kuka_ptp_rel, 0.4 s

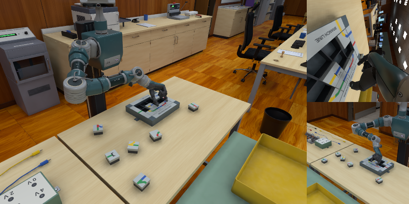R joints 74 43 -87 123 38 -52 -4, 515 12 923, 63 -10 -77, 13 99 -2, 40, tips 16 9 125, 15 84 126, 6 43 74, -10 40 66, -21 39 59. Torso joints 662. Base. Camera 1042 -793 1515, -50 69 -53, 79 61 4

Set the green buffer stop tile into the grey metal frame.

PTP_REL {A1 -1.09, A2 6.12, A3 2.10, A4 3.40, A5 -5.48, A6 -8.97, A7 11.39}
GRIP(39.9)
